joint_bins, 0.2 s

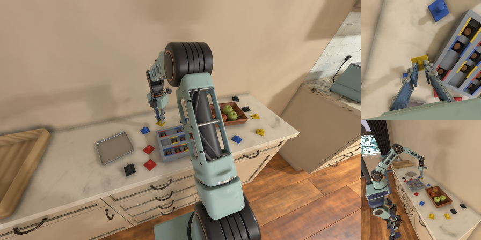R joints 0 41 7 82 -6 55 56, 612 45 82, 4 0 -100, -74 -68 -3, 18. Torso joints 395. Base. Camera 0 110 637, 70 -22 -68, -30 -95 0

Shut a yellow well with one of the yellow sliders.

155 104 149 164 124 112 49 18 128 128 128 128
